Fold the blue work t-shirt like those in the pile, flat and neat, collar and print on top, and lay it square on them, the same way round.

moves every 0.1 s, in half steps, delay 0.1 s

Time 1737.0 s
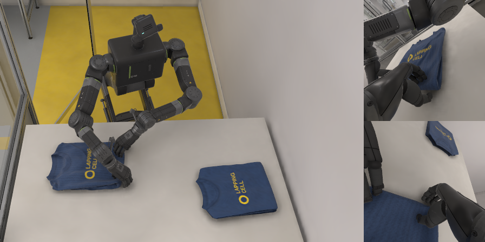C549 R458911505485599503597515480040t515519624i521573625m504574625r488575622l472577610e403881567 L455910547487599492581516556040t515481624i521426625m504426625r487426622l472423609e542874613

hold
Rt501500500
Ri500502500 Li500499501
Rt501500500
Rt500500501
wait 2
Ri499502501
hold
R498506503498500499500 L500508503501500498500i499499500
R498506503499500494500i500503501 L500508500504500495500t501499501m500500501
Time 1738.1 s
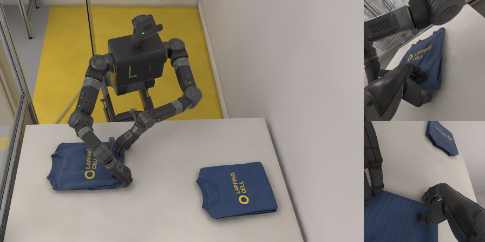C549 R458910505485599503597515480040t515519625i521574625m504574625r488575622l472577610e403881567 L455910547487599492581516556040t515481624i521426626m504426625r487426622l472423609e542874613

R496506502499500492500 L499506502505500494500i500499499
Rt501500499 L499506502505500494500
R499506502498500496500 L500506503504500495500
Ri500502500 Lm501499500
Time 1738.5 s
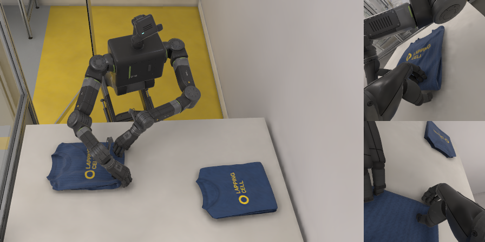C549 R457911504489599502597511480040t515520624i521575626m504574625r488575622l472577610e401883568 L455911547491599494582511556039t515481625i521426625m504426625r487426622l472423609e540873612

L500508503
Lt500501500i500500501
Lt499501499m500499501
Ri500501499
hold
